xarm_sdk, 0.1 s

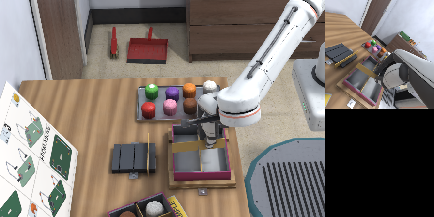R 510 349 104, 2 -9 -100, 13 -99 9, 0, tips 22 58 176, 34 75 178, 9 75 177, -14 61 79, -31 59 72. Camera 620 1340 1051, 1 -76 -64, -100 1 -2
arm.set_servo_cartesian([509.8, 349.3, 103.9, 174.8, -0.6, 7.6])
arm.set_gripper_position(0)
arm.move_thumb(21.5, 57.8, 176.0)
arm.move_index(33.6, 75.5, 177.7)
arm.move_middle(9.0, 75.1, 177.5)
arm.move_ring(-14.5, 61.0, 79.4)
arm.move_little(-31.4, 59.5, 71.9)

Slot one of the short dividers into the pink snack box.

arm.set_servo_cartesian([503.0, 350.2, 92.8, 174.8, 0.2, 0.6])
arm.set_gripper_position(4)
arm.move_thumb(23.6, 80.7, 166.9)
arm.move_index(31.2, 64.8, 172.7)
arm.move_middle(7.9, 63.4, 171.7)
arm.move_ring(-14.8, 61.5, 79.0)
arm.move_little(-30.8, 59.4, 71.8)
